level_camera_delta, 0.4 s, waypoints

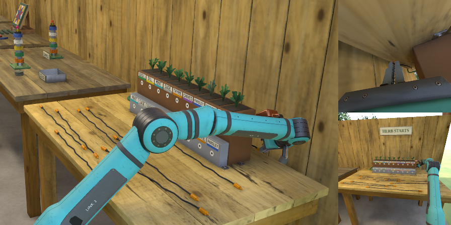R 416 687 1594, -31 65 70, -93 -6 -36, 4. Base. Camera 1547, 2 32 95, 100 -5 0

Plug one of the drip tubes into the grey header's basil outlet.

R506459423500508500496
